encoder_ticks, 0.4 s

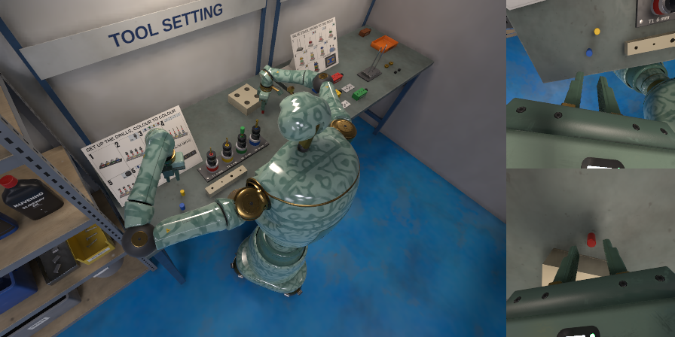R joints 100 42 -108 69 -109 89 -35, 585 -335 59, 0 0 -100, -57 82 -1, 40. L joints 128 79 -99 126 154 -130 70, 353 354 242, 0 0 -100, -43 -90 0, 24. Torso joints 316. Base. Camera -184 490 1069, 39 -40 -83, -64 -76 7
3189,2525,817,2834,808,3066,1645,40,3503,2948,925,3478,3804,565,2846,24,316,0,0,2048

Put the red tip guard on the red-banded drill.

3186,2525,818,2837,806,3061,1648,40,3503,2948,925,3479,3803,565,2846,24,317,0,0,2048
